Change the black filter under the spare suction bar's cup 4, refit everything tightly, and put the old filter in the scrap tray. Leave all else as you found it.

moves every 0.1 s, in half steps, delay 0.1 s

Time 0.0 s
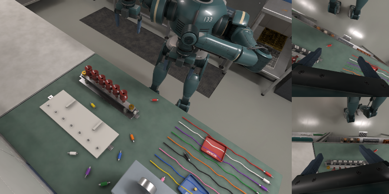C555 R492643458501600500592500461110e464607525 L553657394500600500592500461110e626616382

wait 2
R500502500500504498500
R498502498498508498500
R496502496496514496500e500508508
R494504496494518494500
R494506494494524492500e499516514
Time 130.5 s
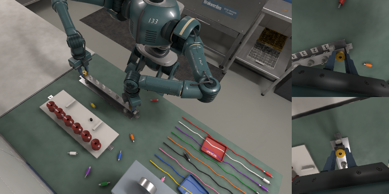C555 R433694419500600501561499579036e403616484 L501695367501600501538500407032e575634354

hold
R500500500500494500500 L500500500500494500500
R500500500500464498500e500498502 L500500500500462500500
R500500500500428498500 L500500500500428500500e500496500
R498500500498404500500 L500500500500406500500
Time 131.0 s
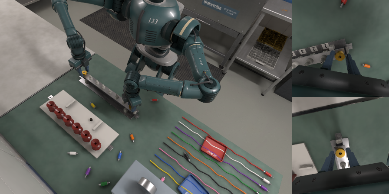C555 R433694419501600501545498589036e403615484 L501695367501600501555500417036e575634354

R500500500498394500500 L500500500500394500500
R500500500500390500500 L500500500500390500500
R500500500500390500500 L500500500500390500500
R500500502500390500500 L500500500500390500500e498498500
R500500500498388500500 L500500500500388498500
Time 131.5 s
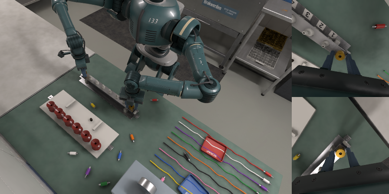C555 R433694419500600501450499586036e402618485 L501695367500600501600500500036e576635354

R500500500498388500500e500502502 L500498500500388500500
R500500500500390500500 L500500500500390500500
R500500500500390500500 L500500500500390500500e500500500
R500500500500390500500 L500500500500390498500
R500500500500390500500 L500500502500390498500
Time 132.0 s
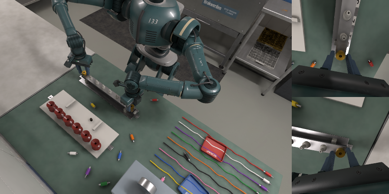C555 R433694419500600501400500500036e402620485 L501695367500600501550499586036e575635354

R500500500500388498500 L500500500500388500500
R500500500500388498500e500504500 L500500500498388500500e500496502
R500500500500390500500 L500500500500390500500
R500500500498390500500 L500500500500390500500
R500500500500388500500e500500500 L500500500500388498500
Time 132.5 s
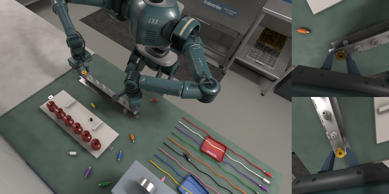C555 R433694419500600501449501414036e402621485 L501695367500600501451499587036e576635354

R500500500500388500500 L500500500500388498500
R500500500500390500500 L500500500500390500500
R500500500500390498500 L500500500500390500500e502498500
R500500500500390498500 L500500500500390500500
R500500500498390500500 L500500500500388500500
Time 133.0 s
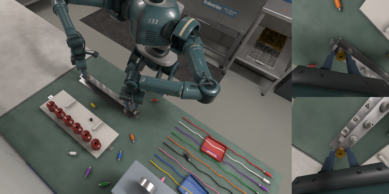C555 R433694419501600501548501412036e401623486 L501695367500600501400500502036e576636354

R500500500498390500500e500500500 L500500500500390498500
R500500500500398500500 L500500500500398498500
R500500500500412500500 L500500500500412500500
R500502500500446500500 L500500500500448500500
R500500500 L500500500500482500500
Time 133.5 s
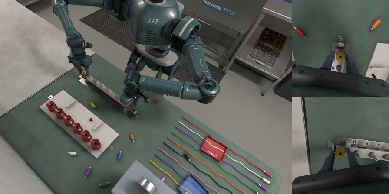C555 R433694419501600501599500484036e401623486 L501695367500600501437501423036e576637354

hold
R500500500500500500464 L500500500500500500464
hold
R500500500
hold
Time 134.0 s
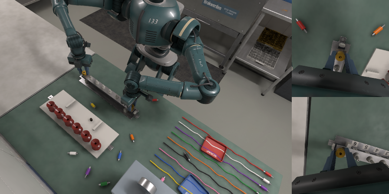C555 R433694419501600501599500487027e401623486 L501695367500600501439501420027e576637354

R500500500500508500500 L500500500500508500500
R500500500500538500500 L500500500500538500500
R500500500500572500500e502494498 L500500500500572500500
R500500500502594500500 L500500500500594500500e496494500
R500500500502606500500 L500500502500606500500
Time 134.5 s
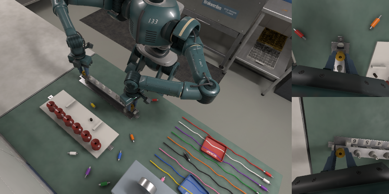C555 R433694419501600501588500452027e401622485 L501695367500600501415501448027e575637354

R500500500500610500500 L502500502500610500500
R500500500500610502500 L502500502500610500500
R500500500502610502500 L502500502500612500500
R500500500502612500500e502490500 L502500502500612500500e502492498
R500500500502612500500 L504500502500610500500
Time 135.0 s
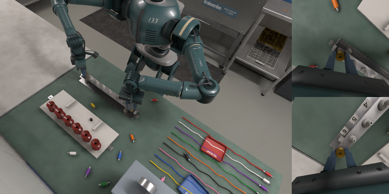C555 R433694419501600501505501400027e401621485 L501695367501600500411500546027e575636354

R500500500502612500500 L504500502502610500500
R500500500502612500500 L504500502502612500500
R500500500502610500500 L504500500502612500500
R500500500502610500500e502490496 L504500500502610500500e504494498
R500500500502612500500 L506500500502610500500
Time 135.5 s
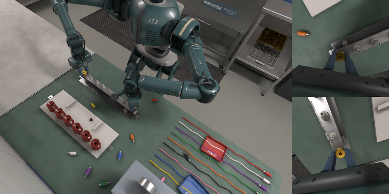C555 R433694419501600500416501445027e402620485 L500695367500600500495500600027e575635354

R500500500502612500500 L506500500502612500500
R500500500502610500500 L506500498500612498500
R500500500502610500500e502490498 L506500498500610498500
R500500500502612500500 L504500498500610498500
R500500500502612500500 L504500496500610500500e500492500
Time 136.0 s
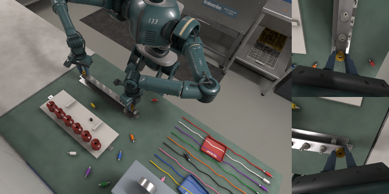C555 R433694419500600501410500544027e402619485 L501695367500600501583500555027e575635354

R500500500500612500500 L504500496500610500500
R500500500500610500500e502490500 L504500496500610500500
R500500500502610500500 L502500496498610500500
R500500500502612500500 L502500496498610500500
R500500500502610500500e502492498 L502500496500610500500
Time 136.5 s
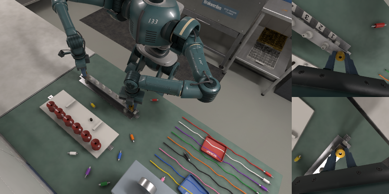C555 R433694419501600501493499600027e403617485 L501696367501600501590500456027e575634354

R500500500502602500500 L502500496500602500500
R500500500502588500500 L500500496500588502500
R500500500502552500500 L500500498500552502500
R500498500502518500500 L500500498500518500500
hold
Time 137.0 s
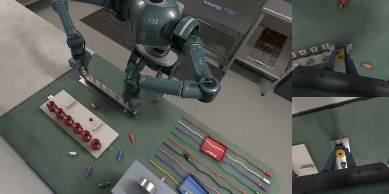C555 R433694419500600500561500579027e403616484 L501696367501600501539500408027e575634354

hold
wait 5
R500496500502500500510 L500500498500500500510
L500500498500500500509
hold
hold
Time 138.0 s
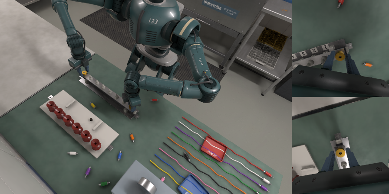C555 R433693419500600501561499579037e403616484 L501696367501600501538500407036e575634354

R500502500500480500500 L500500500500480500500
R500502500500444500500e500500500 L500500500500444500500e500494500
R500500500500416498500 L500500500500414500500
R500500500500400498500 L500500500500398500500
R500500500498392500500 L500500500500392500500
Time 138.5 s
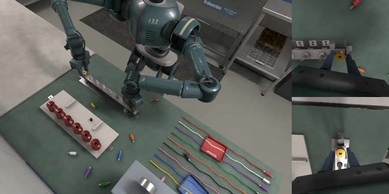C555 R433694419501600501520499598037e403617484 L501696367501600501575500434036e575634354

R500500500498388500500e498502504 L500500500500390500500
R500500502500388500500 L500500500500390500500
R500500500500390500500 L500500500500390500500
R500500500500390500500 L500500500500388498500e498494498
R500500500498388500500e500502500 L500500500500388498500
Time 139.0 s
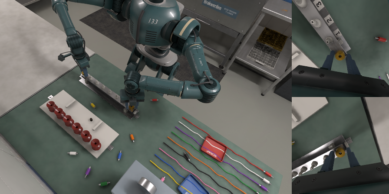C555 R433694419500600501426500567037e402619485 L501696367500600501595499531036e575635354

R500500500500388500500 L500500500500390500500
R500500500500390500500 L500500500500390500500
R500502500500390500500 L500502500500388500500
R500500500500390498500 L498498500498388500500
R500500500500388498500 L500500500500390498500
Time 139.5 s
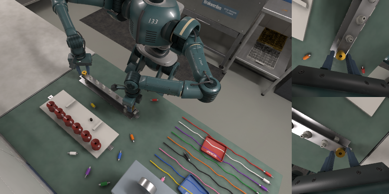C555 R433694419500600501405500470037e402620485 L501696367500600501521499598036e575635354

R500500500498388500500e500498502 L500500500500390500500
R500500500498390500500 L500500500500388500500
R500498500500390500500 L500500500500388500500
R500500500500390500500 L500500500500390498500
R500500500500388500500 L500500500500390498500
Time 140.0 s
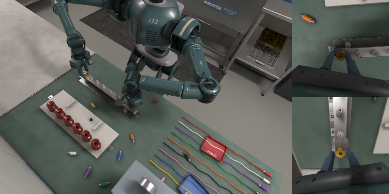C555 R433694419500600501478501403037e402622485 L501696367500600501426500568036e575636354

R500500500500388500500 L500500502500390500500e500498500
R500500500500390498500 L500500500500388500500
R500500500500390498500e500500500 L500500500500388500500
R500500500500390500500 L500500500500390498500
R500500500500394500500 L500500500500394498500
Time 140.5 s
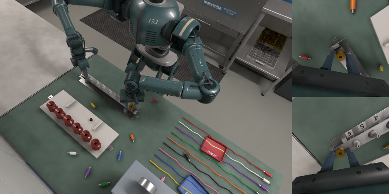C555 R433694419501600501573500431037e401623486 L501696367500600501404501471036e575636354

R500500500500402500500 L500500500500402500500
R500500500500428500500 L500500500500430500500
R500500500500466500500 L502500500500466500500
L500500500
hold
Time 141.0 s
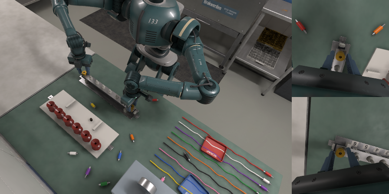C555 R433694419500600501599500487037e401624486 L501696367500600501440501420036e576637354

R500500500500500500463 L500500500500502500464
hold
hold
hold
R500500500500520500500e500490502 L500500500500520500500
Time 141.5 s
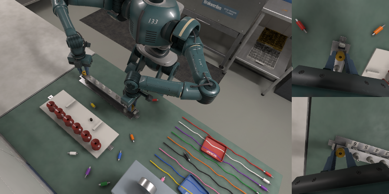C555 R433694419500600501599500487027e401624486 L501696367500600501439501421027e576637354

R500500500500556500500 L500500500500554500500e496494500
R500500500500586500500 L500500500500584500500
R500500500500602500500 L500500500500602500500
R500500500500608500500 L500500502500610500500
R500500500500610502500 L502500502500612500500e498496500
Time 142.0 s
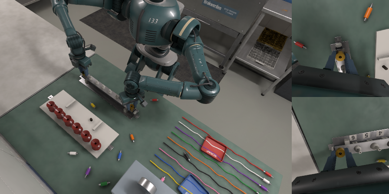C555 R433694419501600501570500428027e401623486 L501696367501600501403501475027e575637354

R500500500500612502500 L502500502500610500500
R500500500502612500500e502494498 L502500502500610500500
R500500500502610500500 L502500502500612500500e500494500
R500500500502610500500 L504500502500612500500
R500500500502612502500 L504500502502610500500
